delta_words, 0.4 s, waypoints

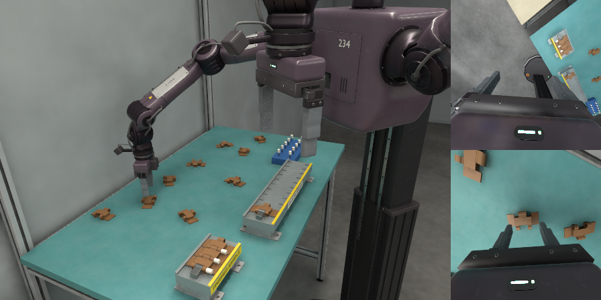R -296 627 1099, 0 100 0, 4 0 100, 58. L 86 203 509, 0 100 0, -39 0 92, 110. Base. Camera 684, -1 41 91, 100 3 0

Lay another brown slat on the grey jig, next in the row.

R left 1 down 37 near 8 tipaway 0 L right 0 tipaway 0 B500500500
